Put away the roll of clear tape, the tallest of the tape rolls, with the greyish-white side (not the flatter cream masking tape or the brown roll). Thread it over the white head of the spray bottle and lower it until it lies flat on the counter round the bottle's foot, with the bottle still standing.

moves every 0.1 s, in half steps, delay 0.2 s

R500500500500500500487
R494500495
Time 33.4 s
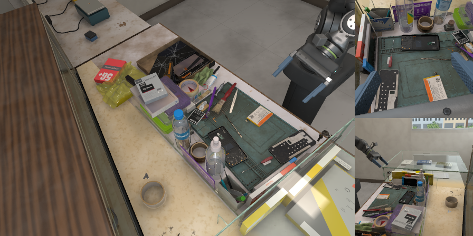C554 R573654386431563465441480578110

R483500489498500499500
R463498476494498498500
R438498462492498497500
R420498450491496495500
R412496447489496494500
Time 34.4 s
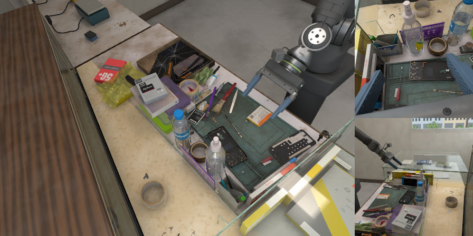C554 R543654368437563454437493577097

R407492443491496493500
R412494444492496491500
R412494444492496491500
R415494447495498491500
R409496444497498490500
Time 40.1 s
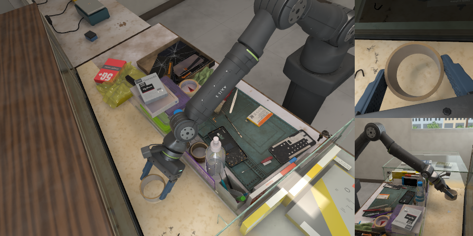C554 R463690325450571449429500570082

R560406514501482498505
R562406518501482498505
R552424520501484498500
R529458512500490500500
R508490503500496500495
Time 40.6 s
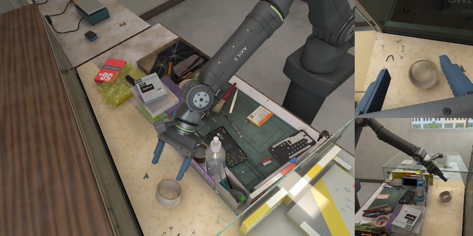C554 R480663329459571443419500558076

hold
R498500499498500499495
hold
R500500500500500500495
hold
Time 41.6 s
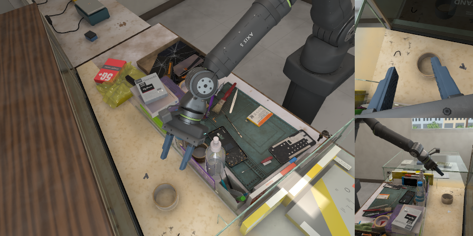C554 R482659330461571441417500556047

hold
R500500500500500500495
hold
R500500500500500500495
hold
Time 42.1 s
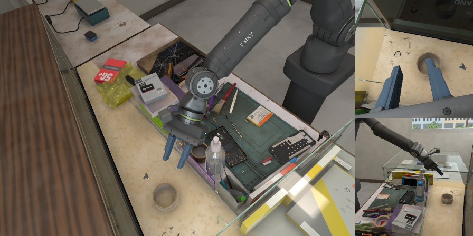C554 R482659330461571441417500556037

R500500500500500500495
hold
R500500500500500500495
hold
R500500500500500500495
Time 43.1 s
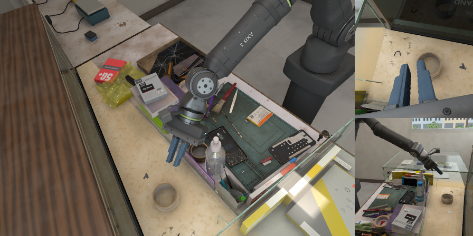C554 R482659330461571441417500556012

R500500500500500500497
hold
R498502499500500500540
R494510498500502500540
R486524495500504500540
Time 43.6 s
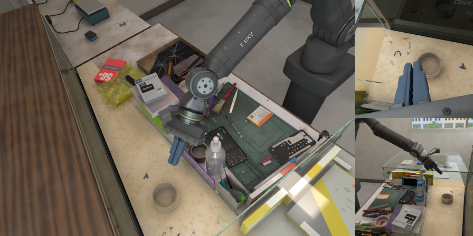C554 R482659330461571441417500556002

R475544490500506500540
R464562485500508497540
R455576483500510497540
R456580481500510500540
R473584489499510502527
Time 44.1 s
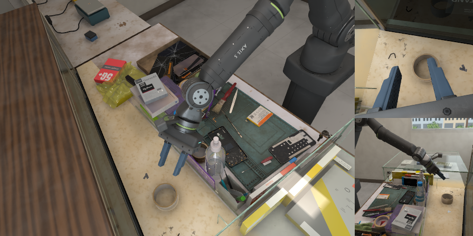C554 R476670327459571443420501560059

R492576494500510503500
R500566497500508503500
R501552498
R500532500
R500518497
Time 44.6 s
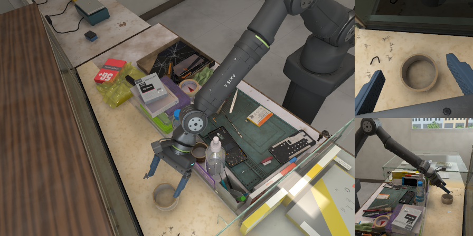C554 R471688325454571447425500566096

R500508497
hold
hold
R498510499
R498524496500498500500
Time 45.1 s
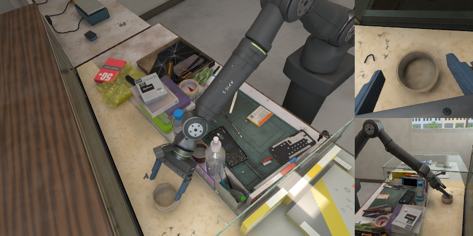C554 R471693324453571447425500566096

R496540495
R495548494
R495548494
R495536494
R496522495
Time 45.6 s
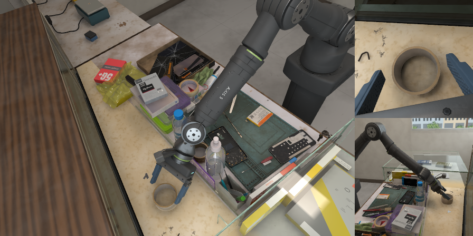C554 R470702323454571446424500565096

R498516496
hold
R499502502
hold
R500500500500498500495
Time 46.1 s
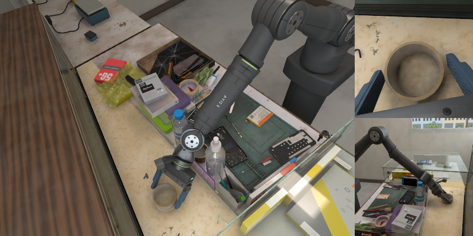C554 R470707322454571446424500565096

hold
R500500500500500500500
hold
hold
R500500500500500500495
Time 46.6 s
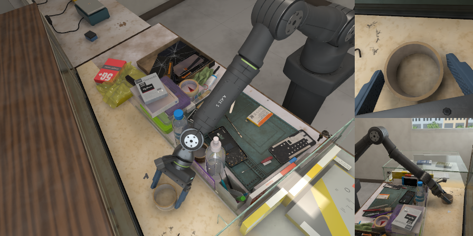C554 R470707322454571446424500565091

hold
R500500500500500500495
hold
R500500500500500500495
hold
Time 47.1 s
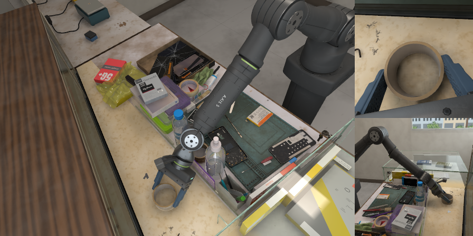C554 R470707322454571446424500565082

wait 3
R500488500
R500470500
R503444502500498500500
R508424506500494500500
R516406512500492500500
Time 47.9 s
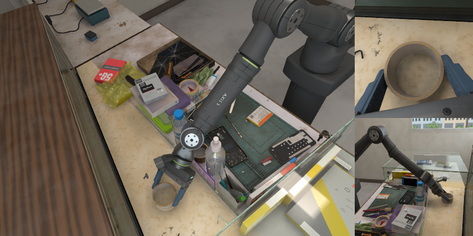C554 R470704322454571446424500565081

R524400518501488498500
R531398522501486498500
R537398524500484500500
R543402523500484500500
R544404524500484500500
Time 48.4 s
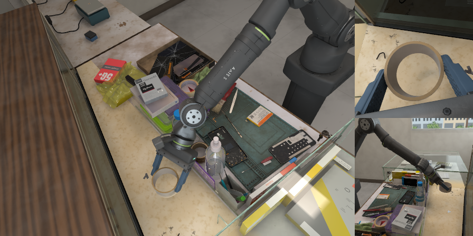C554 R476678327460571442418500557081

R552406525500484500500
R558412527498486499500
R568420530498486499500
R577432534500484500500
R583450537501482498500
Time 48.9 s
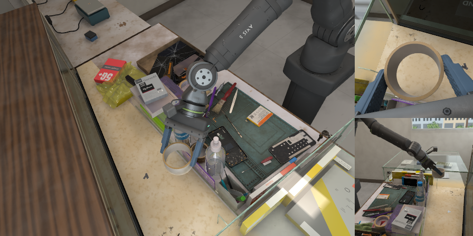C554 R489653334468570437411500545081

R585470538501484498500
R574492532500486500500
R560504527500490500500
R538510517501492498500
R523506510
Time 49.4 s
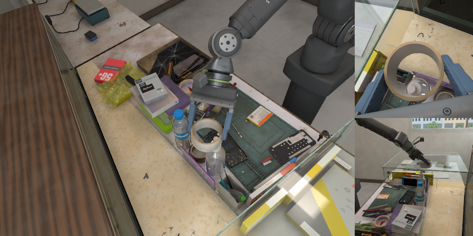C554 R510644343477570433405500533081

R511504506500498500500
hold
hold
R498500499
hold
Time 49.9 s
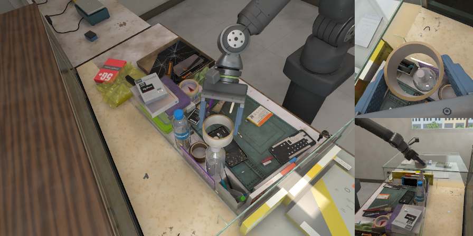C554 R514645345479571432405500530081

hold
R497514500
R497530500
R496552502
R497566500
R497576500
R500578500
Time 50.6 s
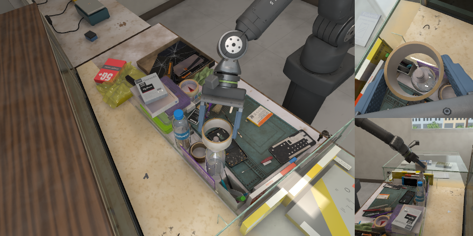C554 R514651345479571432405500530081

R500576500
R500578500
R500576500
R500576500
R502576501
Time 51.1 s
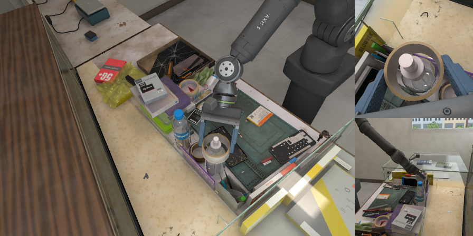C554 R513671345479571432405500530081

R502576501
R500576500
R500572500
R500566500
R500556500
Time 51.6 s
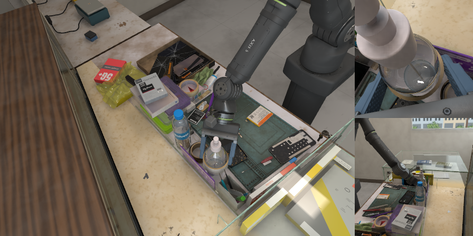C554 R513692345479571432405500530081

R500542500
R500530500
R499520502
R500514500
R500506500
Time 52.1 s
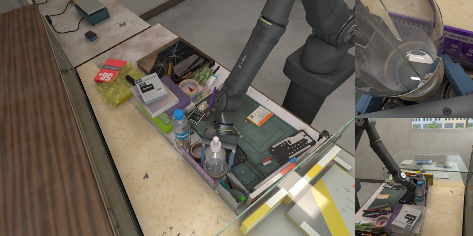C554 R513705345479571432405500530081

hold
hold
R500500500500500500510
R500500500500500500507
hold
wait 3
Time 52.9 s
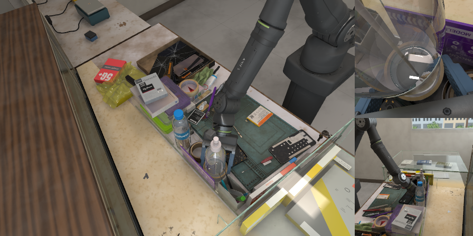C554 R513707345479571432405500530091

R502496501
R502490504
R503478510
R505464519
R510450533
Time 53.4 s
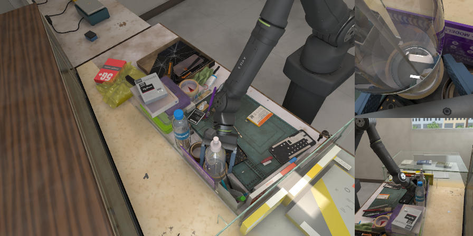C554 R514706345479571432405500530088

R514442547
R519440558500500500521
R521440564
R521446562
R518456555
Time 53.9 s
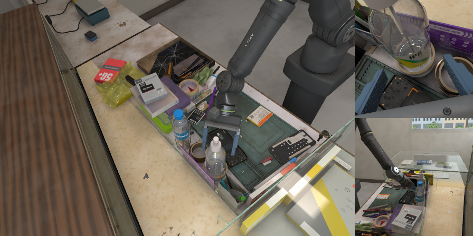C554 R518690359479570432405500530088

R514466544
R509480527
R505490514
hold
hold
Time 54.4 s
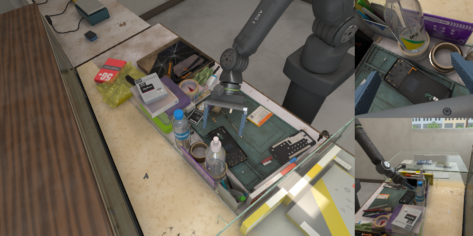C554 R521682368479570432405500530109

R500500500
hold
hold
hold
hold
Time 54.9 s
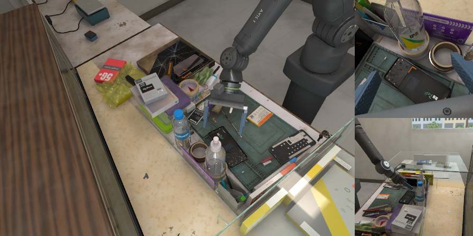C554 R521682369479571432405500530109

hold
hold
hold
hold
hold
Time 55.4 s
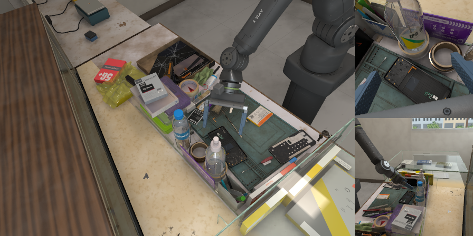C554 R521682369479571432405500530109

done
